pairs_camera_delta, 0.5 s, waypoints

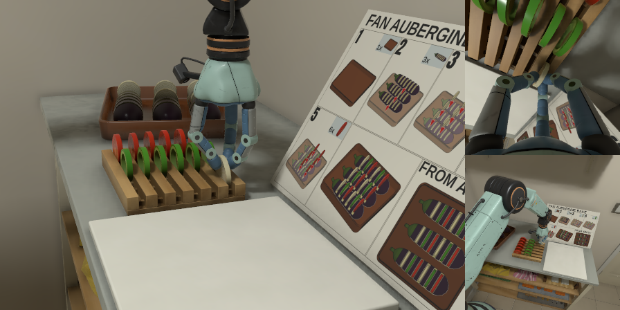R -9 6 871, -2 95 33, 93 -10 35, 4, tips 0 -15 146, 6 4 146, -7 4 146. Base. Camera 346, 2 -94 -33

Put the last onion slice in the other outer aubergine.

position x=-3 y=-56 z=-11 rotation rx=+0.0 ry=-0.9 rz=-0.4 grip=-4 thumb thumb_x=+0 thumb_y=+9 thumb_z=-4 index index_x=-8 index_y=-7 index_z=-5 middle middle_x=+8 middle_y=-6 middle_z=-5
